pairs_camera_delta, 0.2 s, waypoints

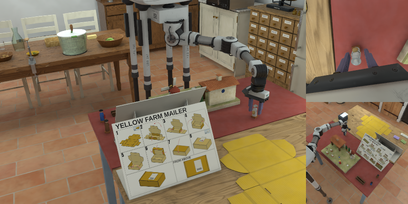R 538 45 1612, 5 89 46, -67 -31 68, 43. Base. Camera 847, -5 -89 -46

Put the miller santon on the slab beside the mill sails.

position x=+0 y=+4 z=+2 rotation rx=-0.1 ry=+0.1 rz=+0.1 | base forward=+0 left=+0 turn_left=+0.0
